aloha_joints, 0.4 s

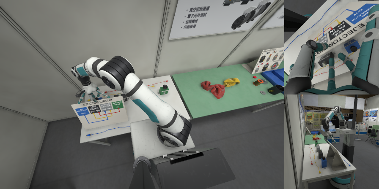R joints -46 49 73 11 69 40, 455 470 291, -26 -1 -97, 97 0 -26, 40, tips 0 -28 147, 113 -37 129, 16 23 146, -16 23 146, -113 -37 129. Torso joints 896. Base. Camera 9 177 976, 50 -11 -86, -21 -98 0
[-0.796, 0.848, 1.280, 0.193, 1.208, 0.704, 0.25, 0.000, -0.028, 0.147, 0.113, -0.037, 0.129, 0.016, 0.023, 0.146, -0.016, 0.023, 0.146, -0.113, -0.037, 0.129, 0.896, 0.000, 0.000, 0.000]

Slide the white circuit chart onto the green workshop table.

[-0.797, 0.853, 1.271, 0.200, 1.208, 0.711, 0.26, 0.000, -0.028, 0.147, 0.113, -0.037, 0.129, 0.016, 0.023, 0.146, -0.016, 0.023, 0.146, -0.113, -0.037, 0.129, 0.896, 0.000, 0.000, 0.000]
